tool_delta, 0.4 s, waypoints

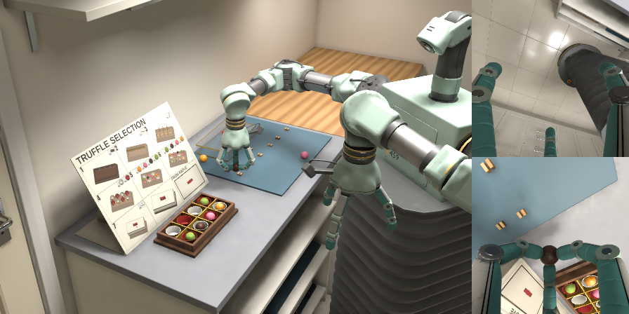R -1 856 1413, 1 100 0, 1 0 -100, 21, tips 0 -20 132, 15 9 132, -16 8 132. L 226 627 827, 0 100 0, -40 0 92, 142, tips 0 82 147, 71 -41 147, -71 -41 147. Base. Camera 1786, 0 50 87, 100 0 0

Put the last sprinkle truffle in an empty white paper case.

R401631503500500522485t500503498i497497498m505497497 L500499500500500500500 B500500500
